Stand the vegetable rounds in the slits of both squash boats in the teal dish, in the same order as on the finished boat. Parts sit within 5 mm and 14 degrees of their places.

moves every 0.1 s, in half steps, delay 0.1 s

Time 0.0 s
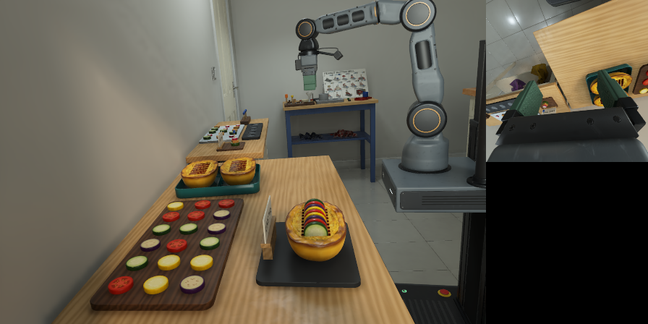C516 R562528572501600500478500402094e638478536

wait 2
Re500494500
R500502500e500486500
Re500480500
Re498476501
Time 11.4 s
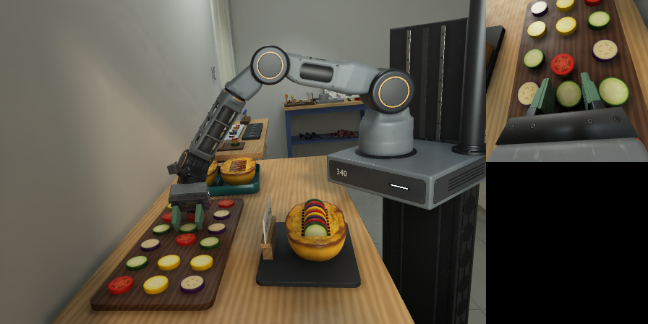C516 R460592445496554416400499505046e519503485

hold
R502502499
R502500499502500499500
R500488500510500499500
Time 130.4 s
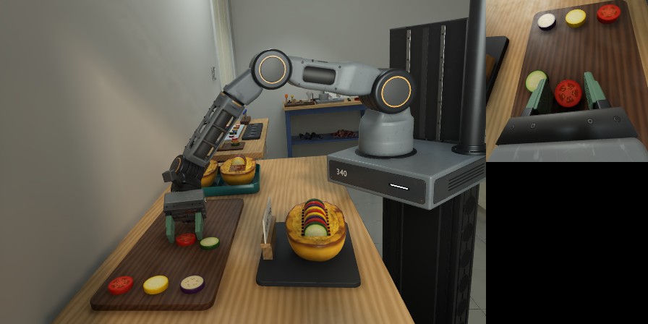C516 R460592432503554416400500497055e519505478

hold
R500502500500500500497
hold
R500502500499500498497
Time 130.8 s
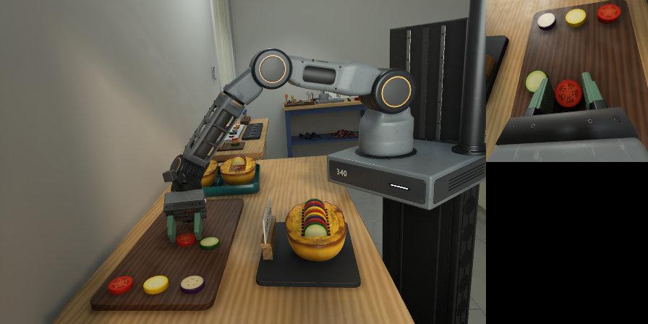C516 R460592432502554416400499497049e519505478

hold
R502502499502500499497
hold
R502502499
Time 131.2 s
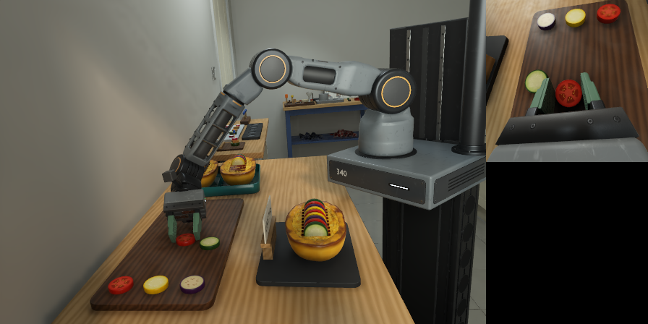C516 R460592432502554416400500497045e519505478

R500500500
R500490500508500499497
R502474506517502501500
R508452525528502501500
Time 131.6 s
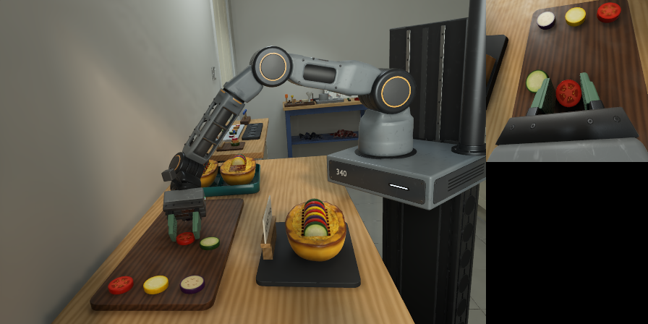C516 R460590432502558419400500497043e519503477

R517438549536502501500
R522440579540502499500
R529448600542502499500
R534458613542502500500
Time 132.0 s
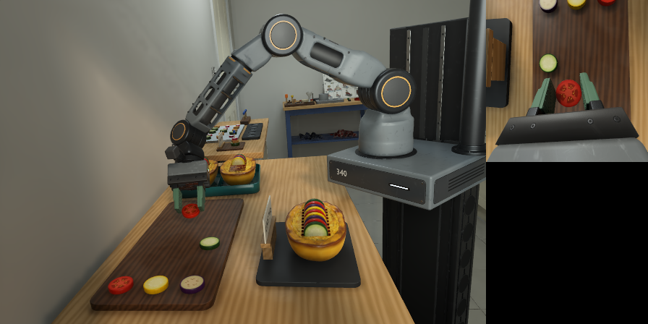C516 R465578445501578437400500499043e527486479

R533470616540502501500
R534478619540504499500
R536484621542504499500
R536488621542502499500
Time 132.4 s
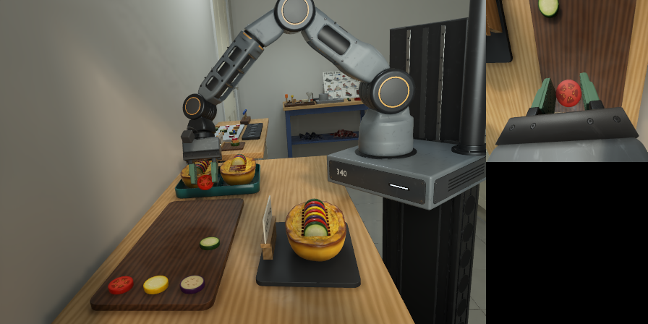C516 R472572470499593463400500501043e537473485

R535492623542502499500
R536498625541502497500
R537500627542502499500
R536504625542502499500
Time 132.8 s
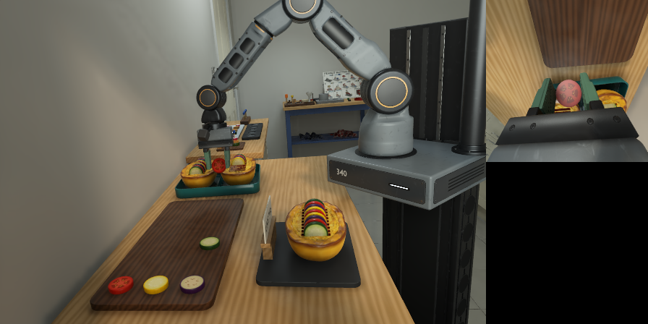C516 R480571497500600493400500503043e544466490

R536508625541504497500
R533512618541504497500
R531514606542502499500
R527518586537502498500
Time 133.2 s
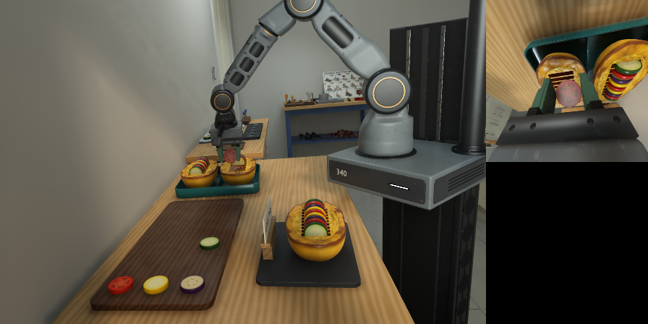C516 R488572523501597523400500505043e546465496

R518520566531502498500
R512520542520502497500
R508516523510500499500
R503510509
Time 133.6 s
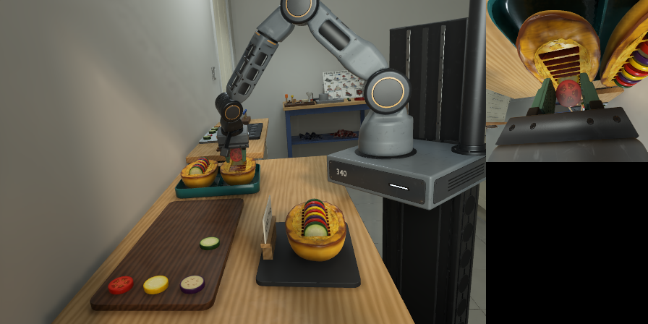C516 R491576535503591541400500506043e544467498

hold
R500500500
hold
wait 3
R499500504496500501500
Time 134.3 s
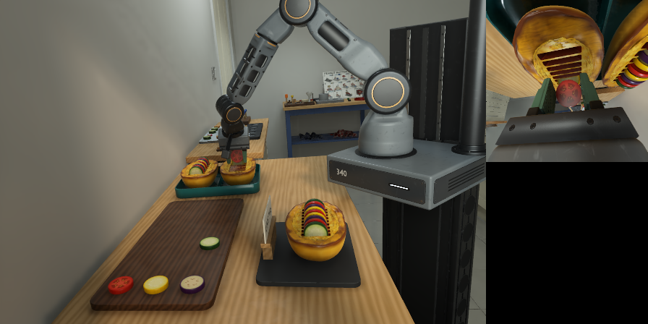C516 R492577536502591542400500505043e543468499

R501500508494500500500
R501506508
R501514502
R500516500
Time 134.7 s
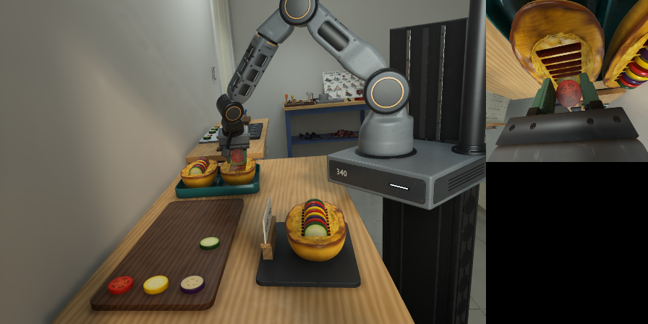C516 R492578537502592539400500505043e543468500

R502516499496500501500
R502512499484502501500
R501508497473500501500
R499504498467500503500
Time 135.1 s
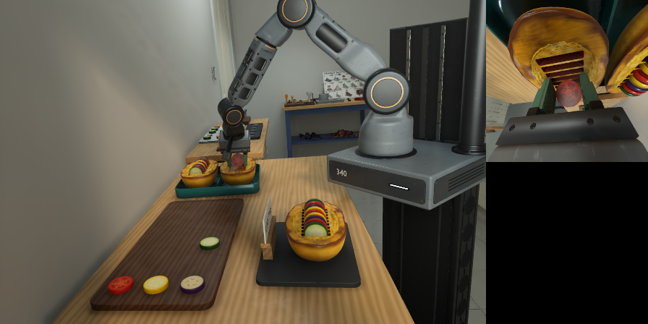C516 R492581537502594534400500506043e542470502

R499504496465500503500
R499506496465500501500
R499508496466500501509
R499508498479500501500
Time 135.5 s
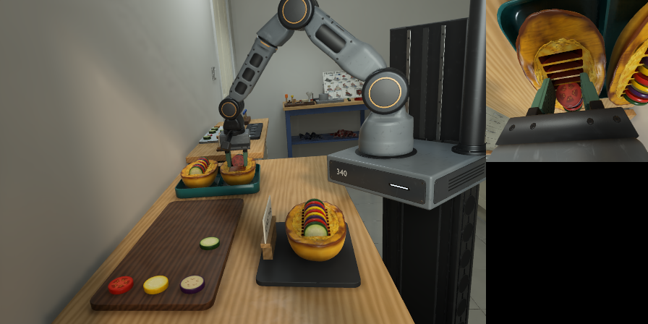C516 R492582536501600509400500506043e544470507

hold
hold
hold
hold
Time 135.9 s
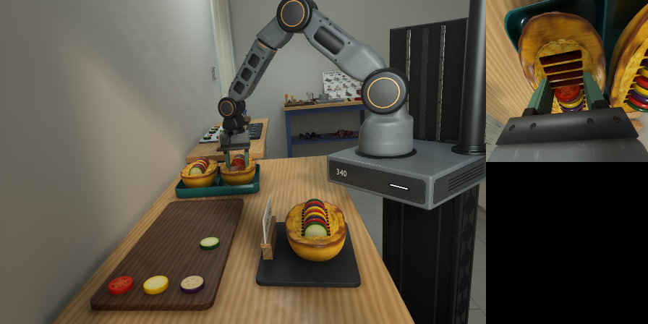C516 R492583536500600500400500506052e543472509

hold
R500486500500500500506
R498472494498500501500
R491464467492500501500
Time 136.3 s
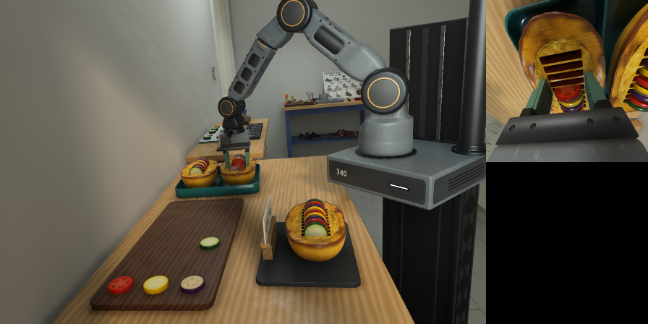C516 R492582536500600500400500506058e544471509

R484466434487500500500
R476474403484500501500
R469484384479500501500
R467490378477500501500
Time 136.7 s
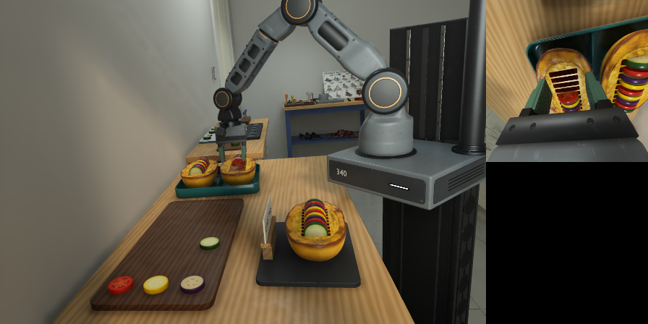C516 R488574522500600491400500506058e546467503

R466492374475500502500
R468494374475500502500
R468496374475500502500
R466498374475500502500
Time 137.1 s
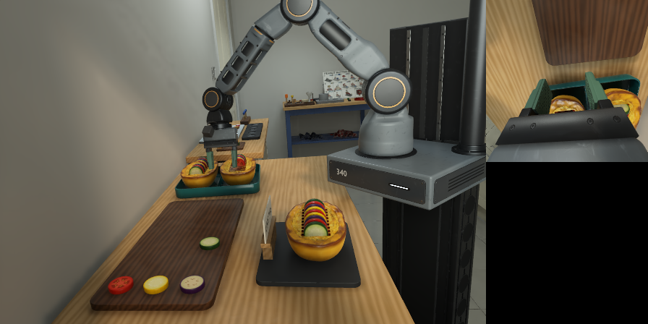C516 R481572495499597475400500506058e543467495

R467500376477500501500
R466500374477500501500
R466502374475500502500
R469504376475500502500
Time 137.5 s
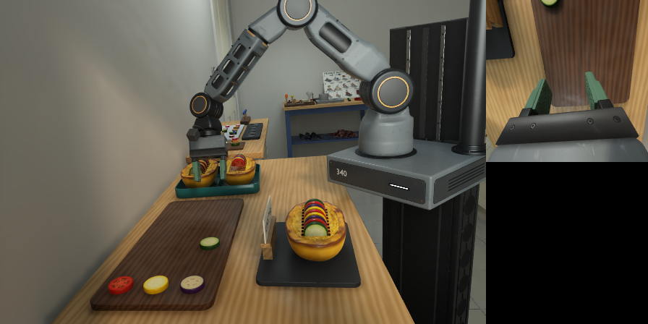C516 R474572468498591459400500506058e538471486

R467504378475500502500
R467506376475500502500
R467508378477500501500
R467510378478500503500
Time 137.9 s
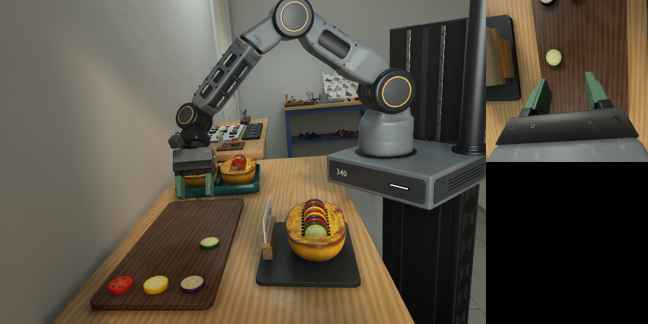C516 R467573441497582443400501506058e533478476

R467512378476500504500
R467518378475500502500
R468522380477502501500
R470526388477502501500
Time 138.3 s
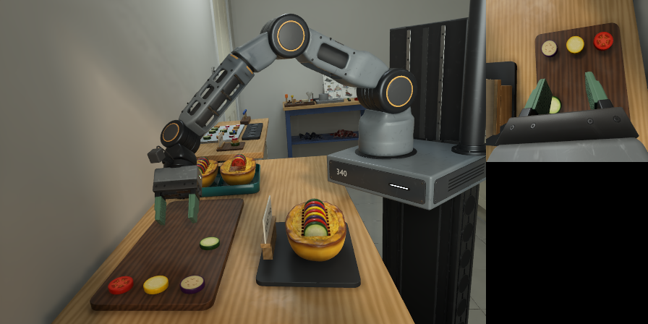C516 R460576414497571430400500505058e527490466

R473528401475500502500
R479532425478500503500
R484534446482502502500
R490530472490502501500
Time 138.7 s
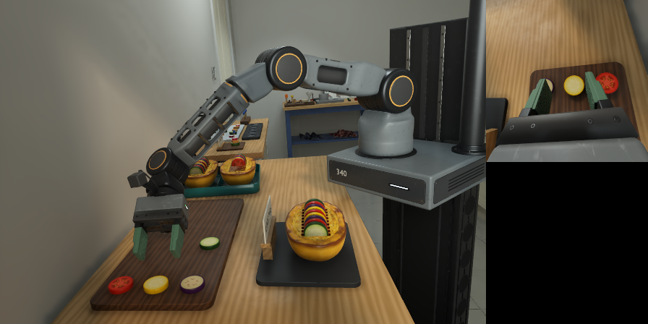C516 R454582392496559419400500505058e523507457

R496524489496500501500
R497512497498500501500
hold
hold
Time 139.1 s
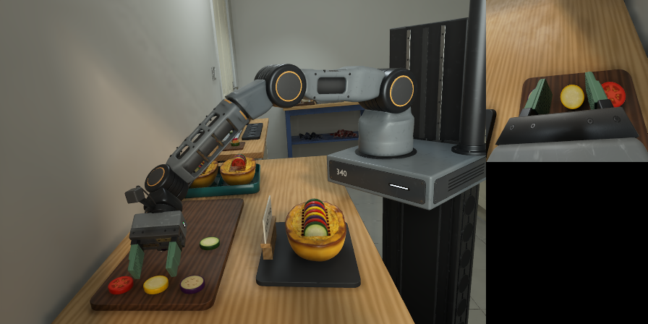C516 R453586388496555416400500505058e522514455

hold
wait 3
R497508505
R494516508
R496518508
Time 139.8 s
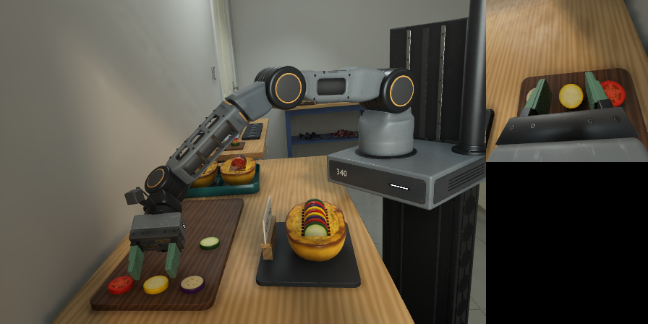C516 R452588389495555416400500506058e522515456

R499514503500500500497
R500514500
R500514500500500500496
R500510500
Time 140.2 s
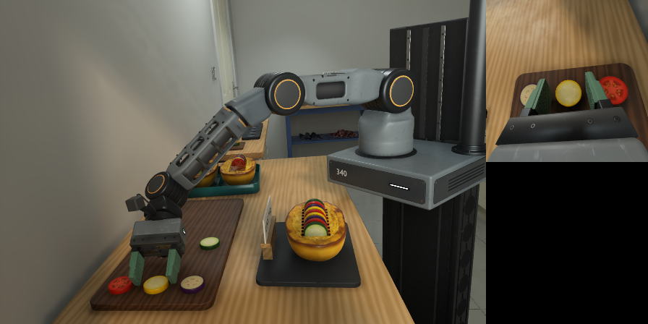C516 R452591389495555416400500506058e522518456

hold
R502500499500500500497
hold
R500500500500500500497
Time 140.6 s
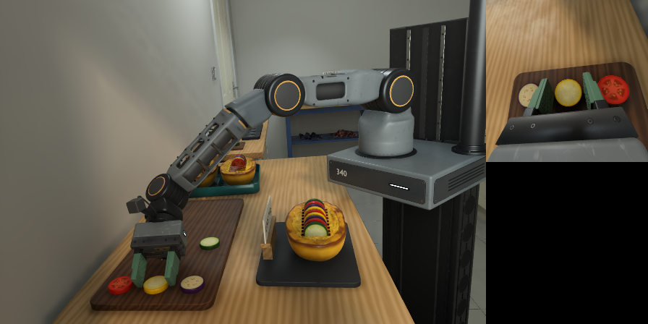C516 R452592389495554416400500506051e522519456

hold
R500500500500500500497
hold
R500500500500500500497
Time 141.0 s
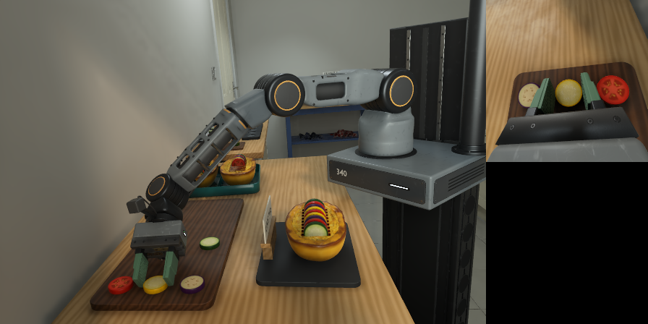C516 R452592389495554416400500506046e522519456

hold
hold
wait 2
R501488502508500499500
R503472509515500499500
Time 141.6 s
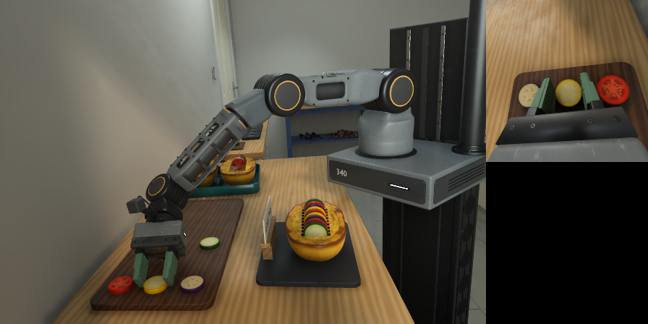C516 R452592390495555417400500506044e522519456

R509452533523500499500
R516444560531500498500
R524442591533500497500
R531452612533500497500
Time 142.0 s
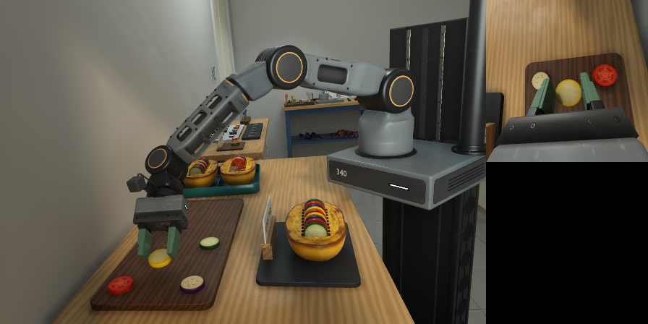C516 R455581399496570429400500506044e524504458

R533462624533500497500
R535472628535500497500
R535478630535500497500
R535482630535500497500
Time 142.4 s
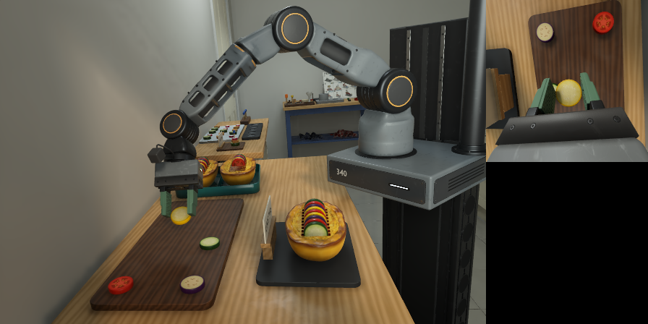C516 R462574426497585448400500506044e530484467

R534486632535500497500
R534490632535498497500
R537494633535498499500
R537496633535500499500
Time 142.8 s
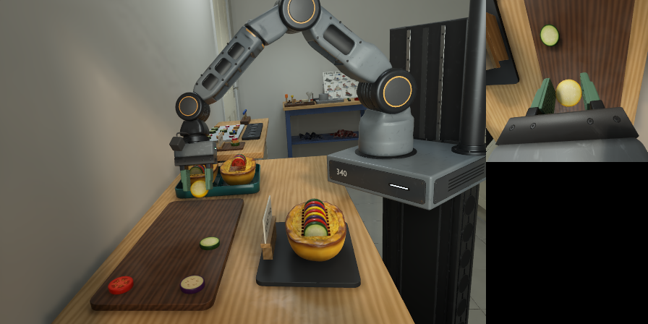C516 R470571454498596471400500506044e537473476

R537498633535500497500
R535500634535500497500
R535502634535500497500
R535504634533500497500
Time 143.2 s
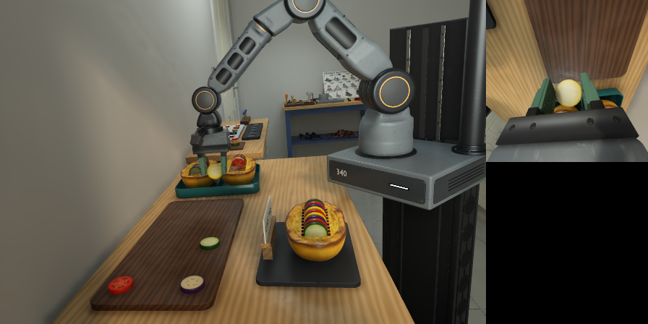C516 R477570480499600493400500506044e543467483

R535506636535500499500
R537508633535500499500
R534512626535500497500
R531514616535502497500
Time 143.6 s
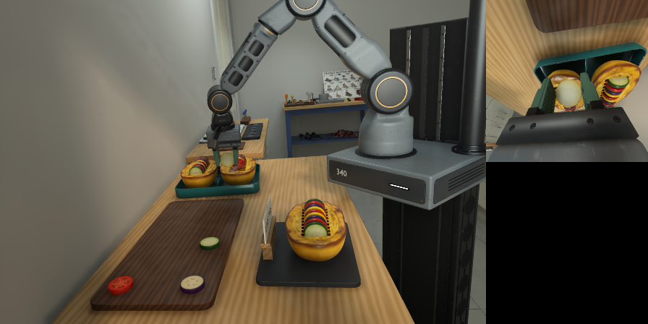C516 R486572512501598521400500505044e546465491

R525516593531502498500
R520518571525500498500
R512518547516500499500
R506516525508500499500
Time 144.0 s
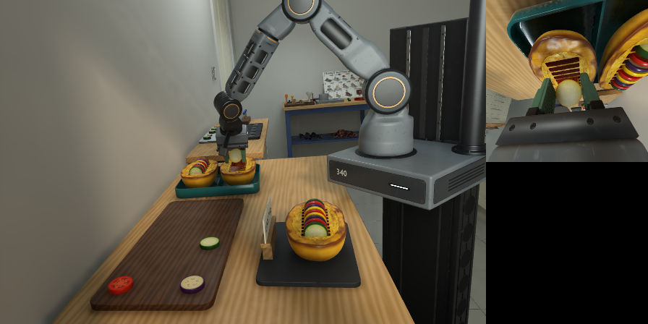C516 R491575530503592540400500506044e545466496

R503508509
hold
hold
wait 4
R499500504498500501500
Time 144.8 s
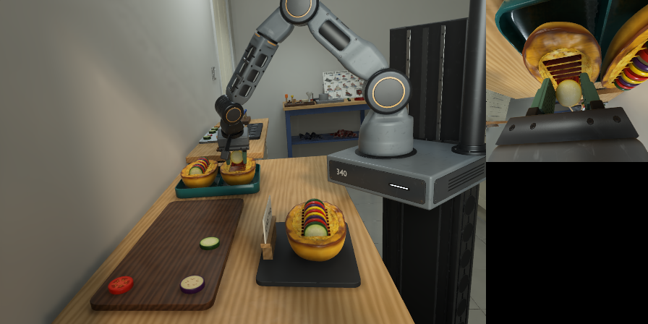C516 R491577532503591542400500506044e543468497

R501500508496500501500
R500506506
R501514502
R500516500
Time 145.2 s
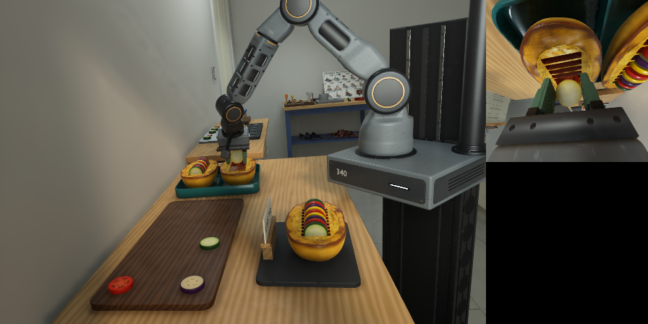C516 R492577534502591540400500506044e543468498

R500516500497500499500
R499512498485500501500
R499508498471500501500
R499504498465500501500
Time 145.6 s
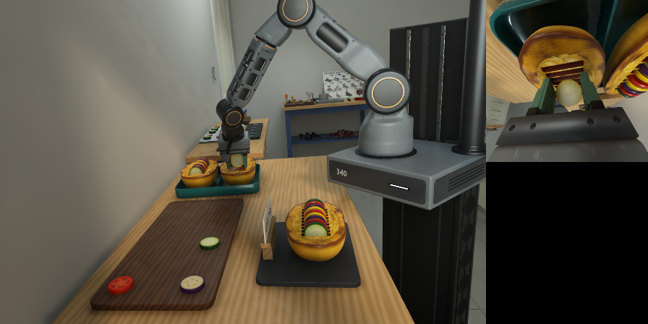C516 R492581533502593536400500506044e542469499

R501506497465500501500
R501506496465500503500
R499506496465500503508
R499506498477500501500
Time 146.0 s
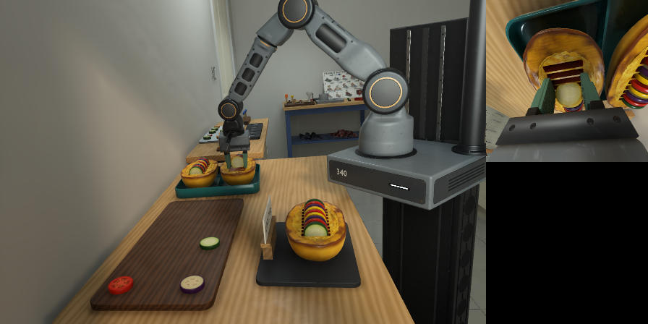C516 R492582532501600510400500506044e544470505

hold
R500504500
hold
hold
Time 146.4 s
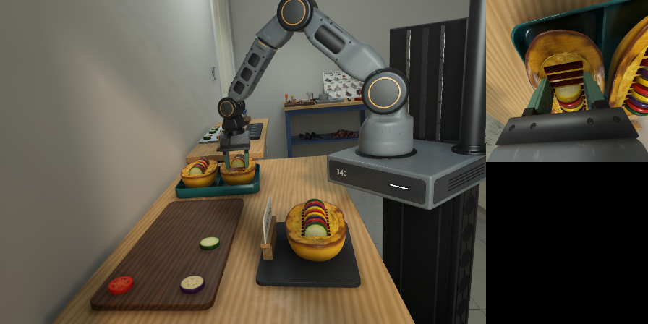C516 R491583532500600500400500506053e543471508

hold
hold
hold
hold
